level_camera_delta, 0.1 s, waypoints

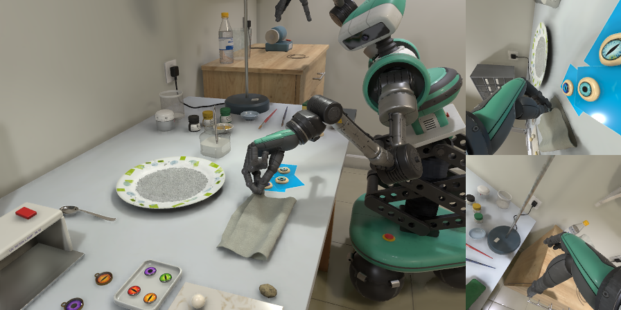R 222 91 1409, 0 100 0, -93 0 37, 96, tips 15 -12 123, 21 106 124, 4 106 125, -13 107 122, -28 104 102. L 42 381 660, -27 75 -60, 94 8 -32, 0, tips 13 -43 125, 24 -46 124, 7 -50 126, -10 -43 56, -22 -42 51. Camera 414, -1 42 91, 100 3 0

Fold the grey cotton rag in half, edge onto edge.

R499500500 L501507504501500500500t504479492i497508497m498510495r500500500l501501501
